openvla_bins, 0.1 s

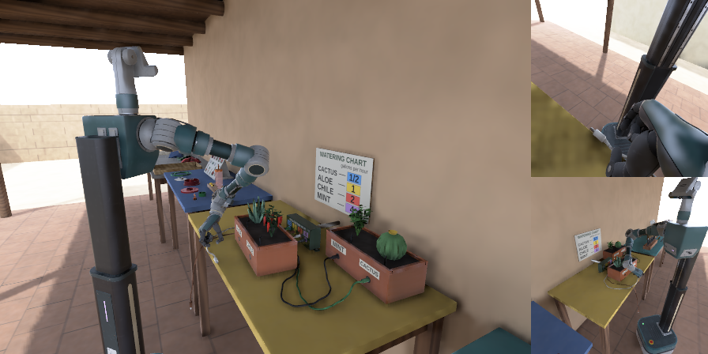R -225 300 1246, 26 96 -9, -76 15 -63, 16, tips 17 25 106, 17 69 108, 6 43 74, -10 40 66, -21 39 59. Base. Camera 626, -1 -97 -23

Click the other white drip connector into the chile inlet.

130 133 125 129 134 129 43 128 128 128 128 128 128 128 128 128 128 128 128 128 128 128 128 128 128
